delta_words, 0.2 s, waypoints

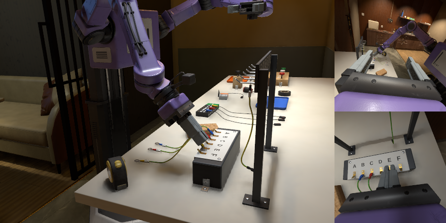R 74 266 639, 60 75 -27, -41 0 -91, 4. L 296 -71 1126, -66 7 -75, -75 -2 66, 94. Camera 354, -1 29 96, 100 4 0

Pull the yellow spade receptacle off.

R left 2 up 2 near 1 tipaway 1 ccw 1 close 4 L right 0
